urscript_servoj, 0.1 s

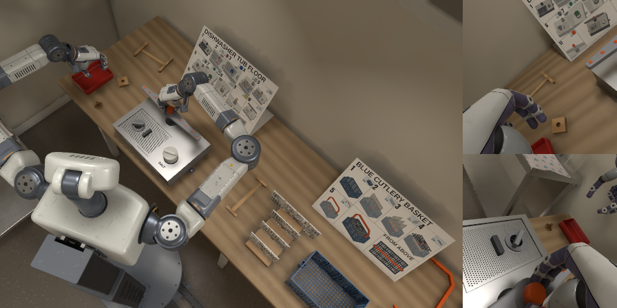R joints 95 24 -94 80 122 -63 -49, 554 6 169, 0 -1 -100, -15 99 -1, 21, tips 14 28 124, 24 64 125, 7 64 125, -10 41 57, -21 40 52. L joints 121 67 -118 99 101 -53 2, 577 329 219, 0 0 -100, -88 47 0, 46, tips 15 -16 124, 24 -78 125, 6 -77 125, -10 -40 66, -21 -39 59. Torso joints 701. Base. Camera -139 -394 1478, 41 7 -91, 34 -94 8
servoj([1.6635, 0.4191, -1.6411, 1.3956, 2.1240, -1.1070, -0.8592]) # right
rq_move(199) # right
set_thumb([0.014, 0.028, 0.124]) # right
set_index([0.024, 0.064, 0.125]) # right
set_middle([0.007, 0.064, 0.125]) # right
set_ring([-0.010, 0.041, 0.057]) # right
set_little([-0.021, 0.040, 0.052]) # right
servoj([2.1193, 1.1670, -2.0571, 1.7266, 1.7670, -0.9188, 0.0265]) # left
rq_move(132) # left
set_thumb([0.015, -0.016, 0.124]) # left
set_index([0.024, -0.078, 0.125]) # left
set_middle([0.006, -0.077, 0.125]) # left
set_ring([-0.010, -0.040, 0.066]) # left
set_little([-0.021, -0.039, 0.059]) # left
set_torso([0.701])
set_base([0.000, 0.000, 0.0000])

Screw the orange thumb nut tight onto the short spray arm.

servoj([1.8252, 0.4824, -1.8446, 1.6049, 1.9753, -0.7915, -0.3125]) # right
rq_move(238) # right
set_thumb([0.017, 0.046, 0.118]) # right
set_index([0.022, 0.054, 0.122]) # right
set_middle([0.006, 0.054, 0.121]) # right
set_ring([-0.011, 0.042, 0.056]) # right
servoj([2.1240, 1.1672, -2.0546, 1.7241, 1.7712, -0.9261, 0.0239]) # left
rq_move(133) # left
set_index([0.024, -0.077, 0.125]) # left
set_middle([0.006, -0.078, 0.125]) # left
set_torso([0.698])
set_base([0.000, 0.000, -0.0001])
